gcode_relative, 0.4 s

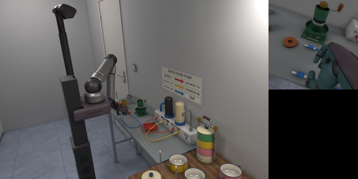R 342 287 883, 2 40 -92, 100 -4 0, 11, tips 18 29 106, 17 65 108, 7 44 74, -10 40 66, -21 39 59. Base. Camera -213 -1380 1701, 37 87 -32, 91 -41 -9

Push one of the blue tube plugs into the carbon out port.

G91 G1 X-1.8 Y2.7 Z-0.8 A0.1 B0.0 C0.6 S11.4
